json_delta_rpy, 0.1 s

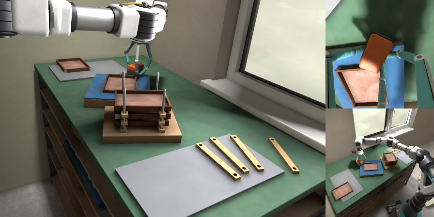R 615 -495 862, -4 6 -100, -59 -81 -3, 39, tips 0 -44 198, 14 11 196, -9 13 195. Base. Camera -606 -572 1290, 90 -4 -44, -1 -100 8

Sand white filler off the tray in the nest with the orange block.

{"arm": {"position": {"x": 6.7, "y": -7.4, "z": 0.8}, "grip": 0.14, "index": {"index_x": -1.0, "index_y": 0.2, "index_z": -0.5}}}
